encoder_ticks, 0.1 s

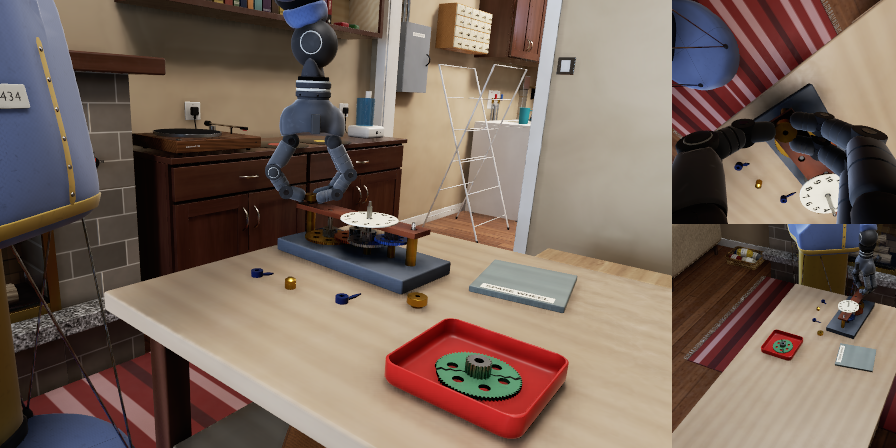R joints 113 18 -104 111 -75 18 164, 658 41 85, 0 0 -100, 94 33 0, 15, tips 0 -21 158, 15 16 159, -15 18 159. Torso joints 512. Camera 845 -823 278, -15 95 -26, 98 17 4
3339,2253,859,3316,1192,2249,3910,15,0,-21,158,15,16,159,-15,18,159,512

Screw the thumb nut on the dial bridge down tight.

3361,2248,832,3317,1221,2262,3886,18,0,-21,158,15,18,159,-15,20,159,512
